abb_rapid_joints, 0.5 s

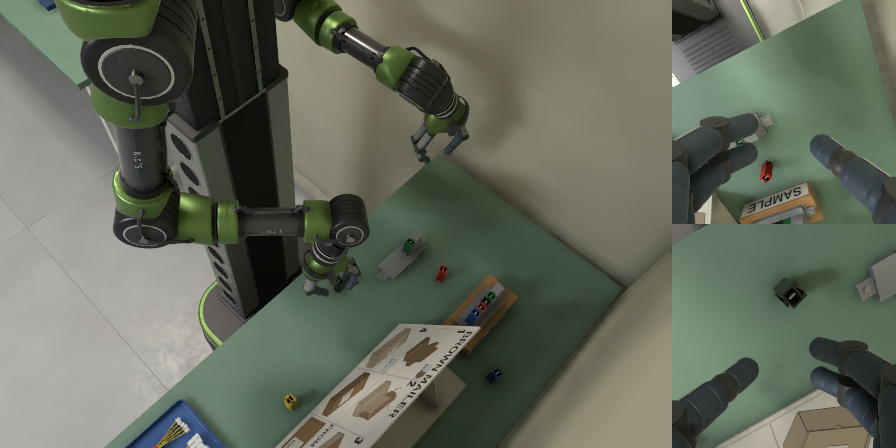R joints -48 -19 105 -12 -111 -20, 254 -59 889, 13 17 -98, 38 90 21, 35, tips 0 -27 145, 12 26 147, -12 26 147. L joints -1 -44 138 -35 -74 -117, 229 281 1016, 0 0 -100, 52 85 0, 36, tips 0 27 145, 12 -26 147, -12 -26 147. Torso joints 808. Base. Camera 597 -458 2019, -34 39 -86, 72 69 2
T_ROB_R: MoveAbsJ [-47.6,-18.8,104.8,-12.4,-111.4,-20.2], vmax, fine, tool0;
T_ROB_R: g_MoveTo 35.4;
T_ROB_R: Set_thumb [0.0,-26.6,145.5];
T_ROB_R: Set_index [11.5,26.0,146.5];
T_ROB_R: Set_middle [-11.5,25.8,146.6];
T_ROB_L: MoveAbsJ [-0.8,-43.7,137.8,-35.3,-74.3,-116.8], vmax, fine, tool0;
T_ROB_L: g_MoveTo 35.9;
T_ROB_L: Set_thumb [0.0,27.1,145.3];
T_ROB_L: Set_index [11.5,-26.1,146.6];
T_ROB_L: Set_middle [-11.5,-25.7,146.6];
Set_torso [808.2];
Set_base [0.0,0.0,0.0];

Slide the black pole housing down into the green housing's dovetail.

T_ROB_R: MoveAbsJ [-60.7,-14.0,98.3,-32.5,-107.6,-59.8], vmax, fine, tool0;
T_ROB_R: g_MoveTo 35.3;
T_ROB_R: Set_thumb [0.0,-26.7,145.4];
T_ROB_R: Set_index [11.5,26.1,146.5];
T_ROB_R: Set_middle [-11.5,25.9,146.5];
T_ROB_L: MoveAbsJ [-0.9,-43.7,137.8,-35.4,-74.3,-116.7], vmax, fine, tool0;
T_ROB_L: g_MoveTo 36.1;
T_ROB_L: Set_thumb [0.0,27.2,145.3];
T_ROB_L: Set_index [11.5,-26.2,146.5];
T_ROB_L: Set_middle [-11.5,-26.5,146.5];
Set_base [0.1,0.1,0.0];
